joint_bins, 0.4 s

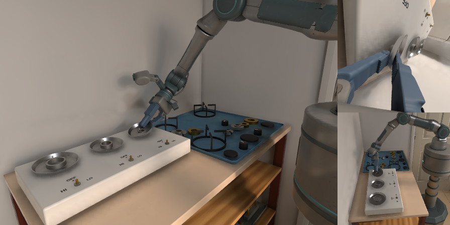R joints -13 66 76 64 60 -45, 628 332 93, -17 76 -63, -14 61 78, 10. Torso joints 317. Base. Camera -122 686 387, 81 -51 -28, -54 -84 -3

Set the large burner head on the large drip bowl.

128 128 129 128 128 128 65 128 128 128 128
